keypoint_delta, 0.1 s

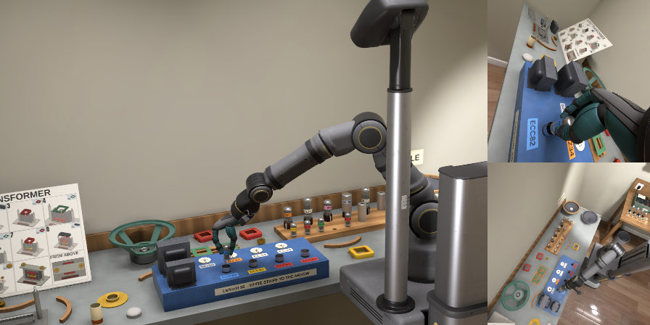R -88 670 1461, -1 100 0, -90 -1 44, 14, tips 13 23 105, 18 49 106, 3 51 106. Base. Camera 793, -2 28 96, 100 5 0

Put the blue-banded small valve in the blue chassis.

R501504501486499506512499493t501509498i500495499m500497499 B500500500
